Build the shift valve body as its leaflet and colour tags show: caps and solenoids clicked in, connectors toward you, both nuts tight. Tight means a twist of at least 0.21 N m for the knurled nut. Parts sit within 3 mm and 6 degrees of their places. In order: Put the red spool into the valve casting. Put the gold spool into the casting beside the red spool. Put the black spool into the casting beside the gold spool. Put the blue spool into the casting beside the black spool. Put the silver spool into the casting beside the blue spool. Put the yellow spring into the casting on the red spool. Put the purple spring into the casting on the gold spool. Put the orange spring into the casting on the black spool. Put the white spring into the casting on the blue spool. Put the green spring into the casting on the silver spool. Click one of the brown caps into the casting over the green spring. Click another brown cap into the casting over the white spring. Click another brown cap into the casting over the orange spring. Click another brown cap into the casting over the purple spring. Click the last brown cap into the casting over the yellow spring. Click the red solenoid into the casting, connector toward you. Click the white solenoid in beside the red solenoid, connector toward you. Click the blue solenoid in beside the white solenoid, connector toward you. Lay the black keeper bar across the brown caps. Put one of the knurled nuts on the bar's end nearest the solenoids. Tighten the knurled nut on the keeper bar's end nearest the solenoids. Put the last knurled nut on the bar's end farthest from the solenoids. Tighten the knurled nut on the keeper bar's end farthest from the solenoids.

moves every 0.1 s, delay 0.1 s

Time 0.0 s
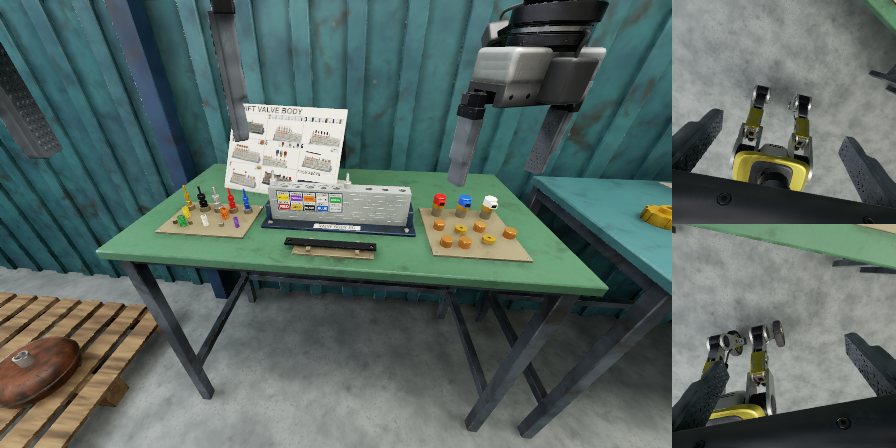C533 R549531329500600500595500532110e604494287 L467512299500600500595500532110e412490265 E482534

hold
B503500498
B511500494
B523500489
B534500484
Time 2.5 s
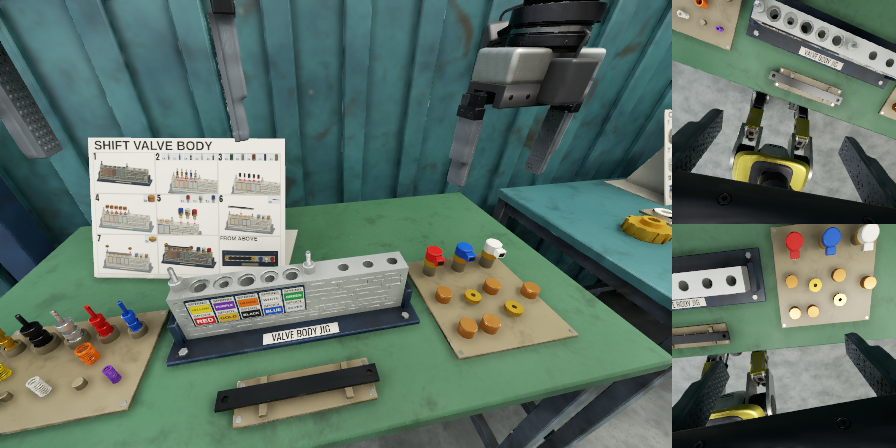C533 R549531329500600500595500532110e604494287 L467512299500600500595500532110e412490265 E482534

R500488500e500488500 L500488500e500488500
R500482500e500482500 L500482500e500482500
R500481500e500481500 L500482499e500481500
R500486500e500485500 L500486500e500486500
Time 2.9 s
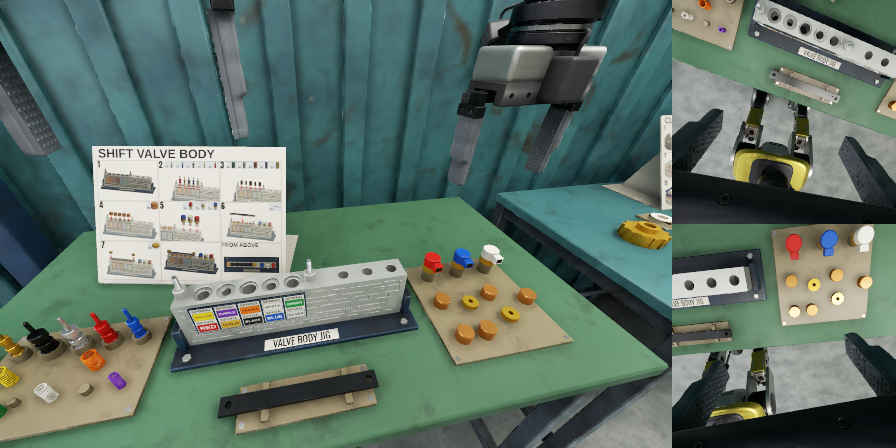C533 R549530329500600500595500532110e604494287 L467512299500600500595500532110e412490265 E482534

Le500493500
hold
hold
hold
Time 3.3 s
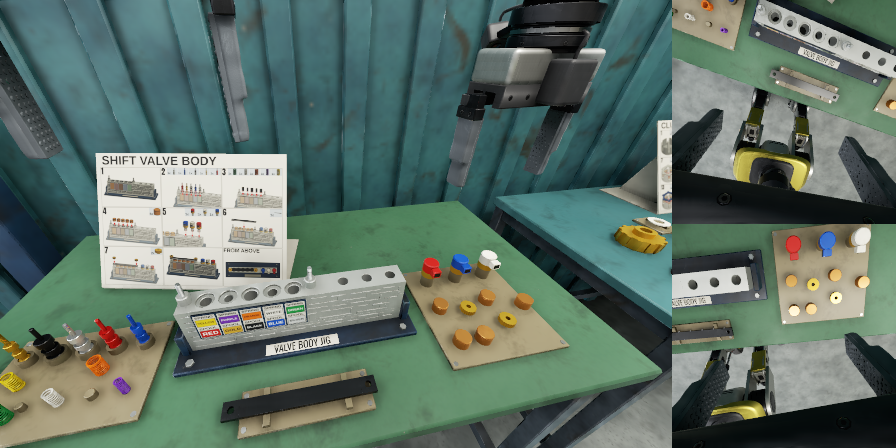C533 R549531329500600500595500532110e604494287 L467512299500600500595500532110e412490265 E482534

hold
E508505
E525516
E541526
E541526
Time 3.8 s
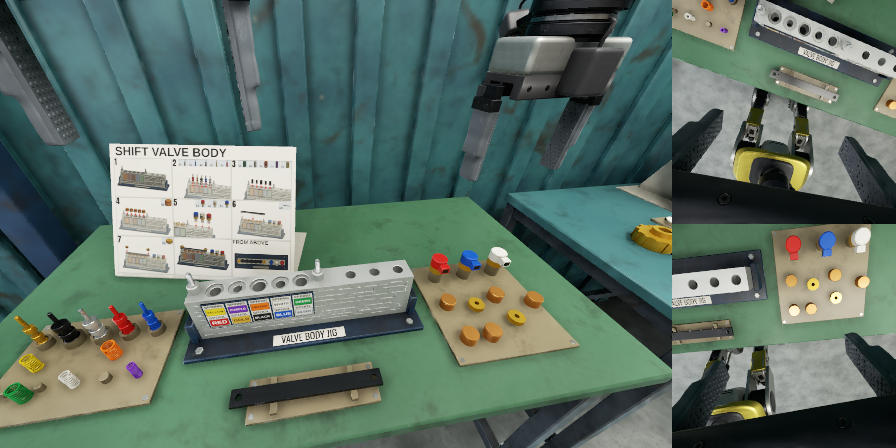C535 R554530326500600500596500526110e607494282 L471511301500600500596500526110e414489270 E485536

hold
hold
hold
hold
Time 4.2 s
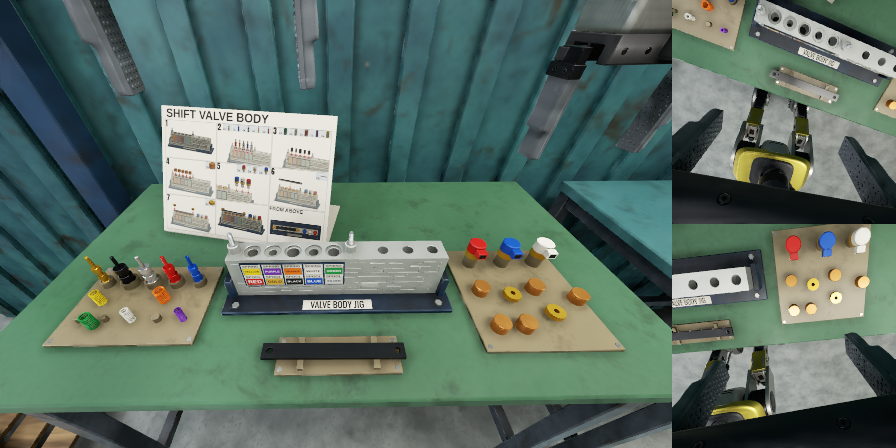C540 R565528320500600500599500515110e613492269 L479510305500600500599500514110e419487281 E492540

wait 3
L497497501500497500500
L494496503500494500460e496494494
L489504505500491500460e490493490
L485514507500489500460e485496489
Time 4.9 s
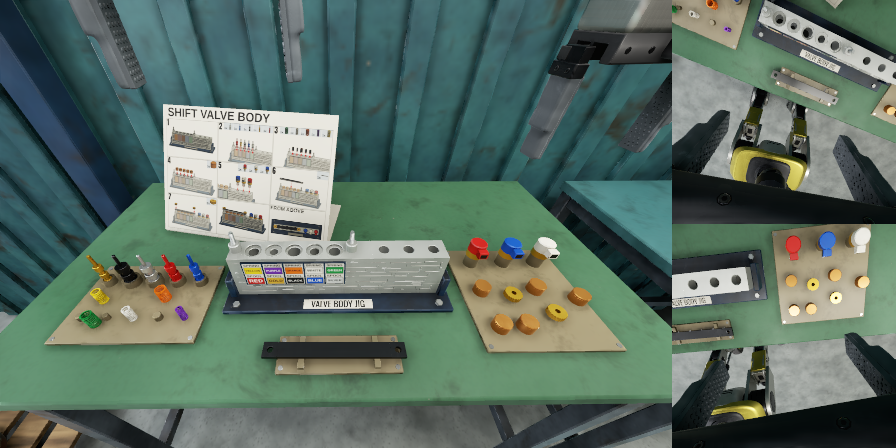C540 R565529320500600500599500515110e613492269 L478509306500600500598500520084e419487280 E492540

L479525511500485500460e480498486
L474532514500481500500e476504488
L470536515500479500500e474513493
L469539516500477500500e474518496
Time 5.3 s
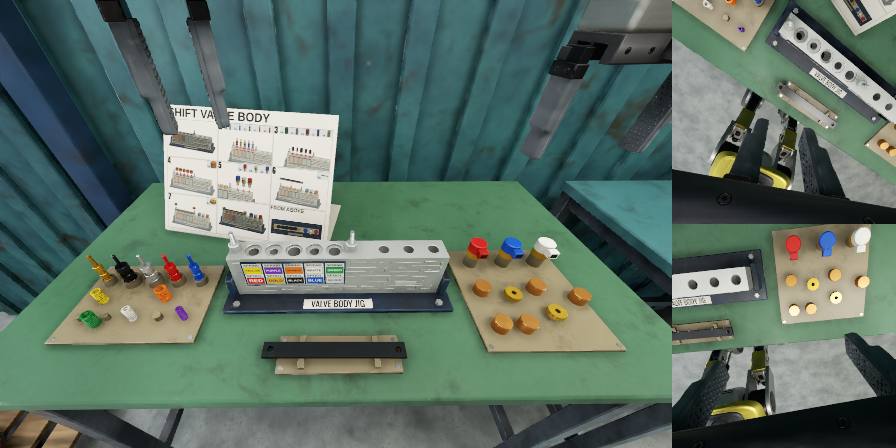C540 R565529320500600500599500515110e613492269 L468521310500600500590500544030e410486275 E492540

L468540517500476500500e475518495
L468540517500476500500
L468540516500477500500
L468540516500477500500
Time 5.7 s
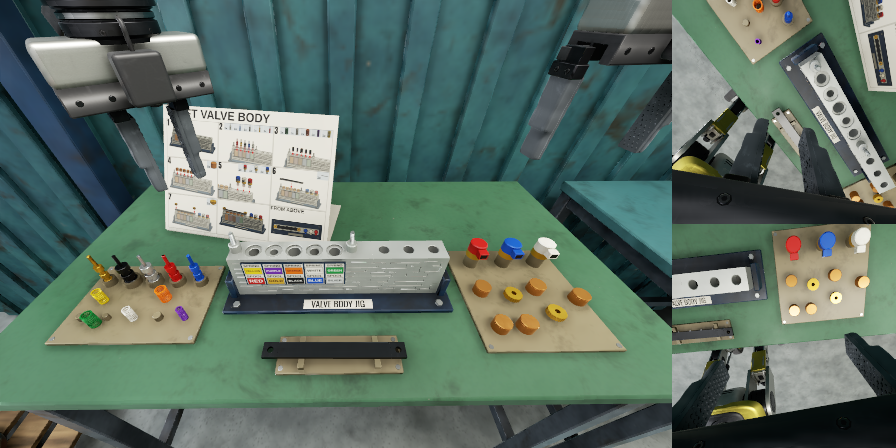C540 R565529320500600500599500515110e613492269 L454539317500600499569500572030e400494273 E492540

L468539517500476500500
L468539517500476501500
L468540516501477501500
L468540516501477500500
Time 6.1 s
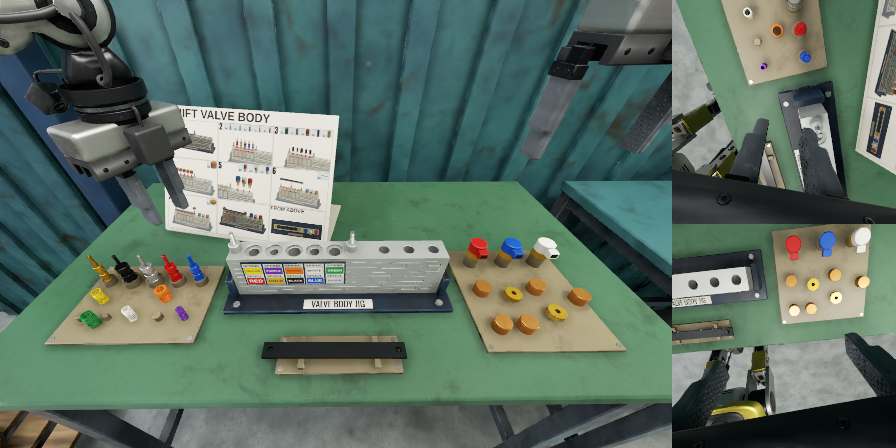C540 R565529320500600500599500515110e613492269 L440556325500600499539501592030e392503272 E492540

L467539517501477500500
L468539517500477500500
L471536515500482500500
L476530512500488500500
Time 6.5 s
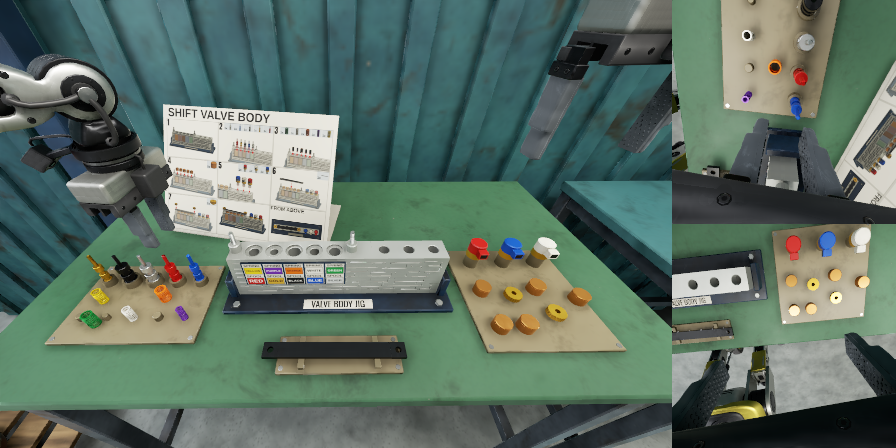C540 R565529320500600500599500515110e613492269 L426573331500600499506501600030e388511271 E492540

L482522509501494501500
L488515506501498501500
L494507503
hold
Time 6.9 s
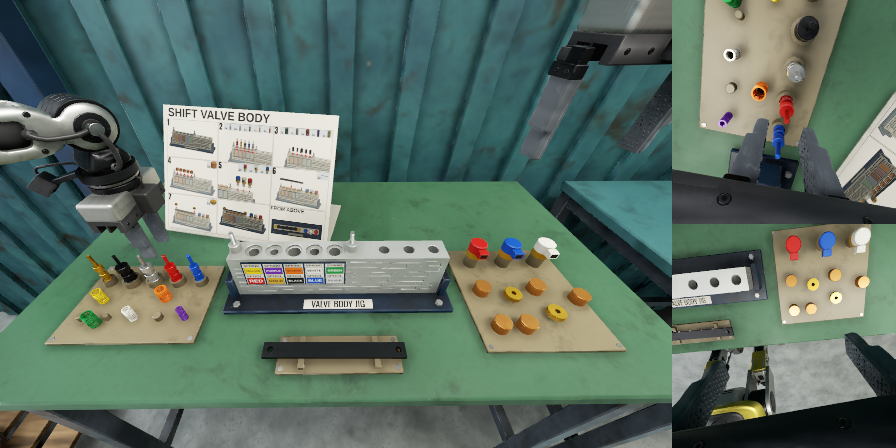C540 R565529320500600500599500515110e613492269 L419582335500600500498500600030e387516271 E492540

L500500501500500500500
hold
hold
hold
hold
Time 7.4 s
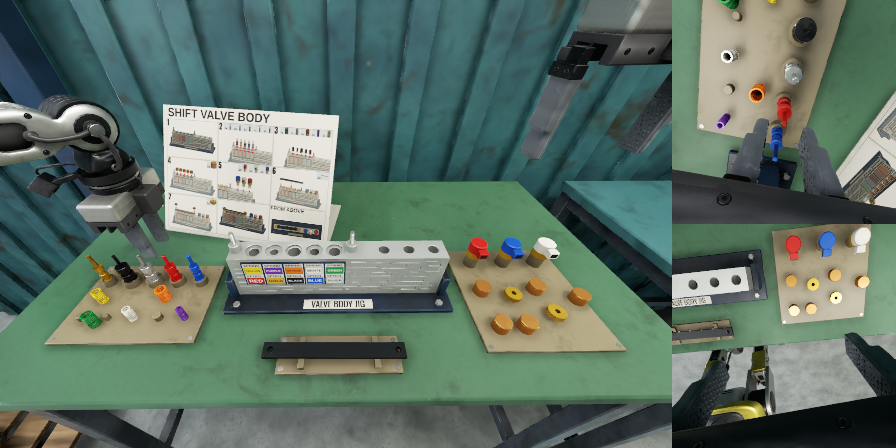C540 R565529320500600500599500515110e613492269 L419582335500600500498500600030e387517271 E492540

L500499499
hold
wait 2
L501508501
L501515501
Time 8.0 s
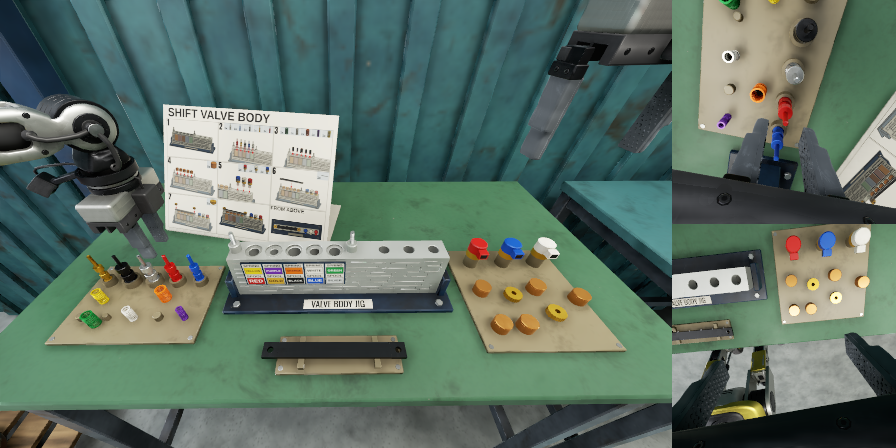C540 R565529320500600500599500515110e613492269 L419582335500600500498500600030e387517271 E492540

L501518501
L500515500
L500508500
hold
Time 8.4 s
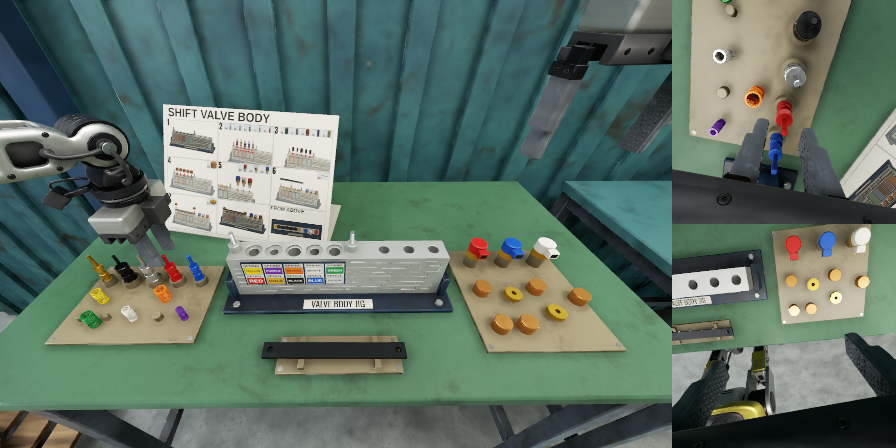C540 R565529320500600500599500515110e613492269 L419588335500600500498500600030e387519272 E492540

L500500500
L500500500500500500470
hold
hold
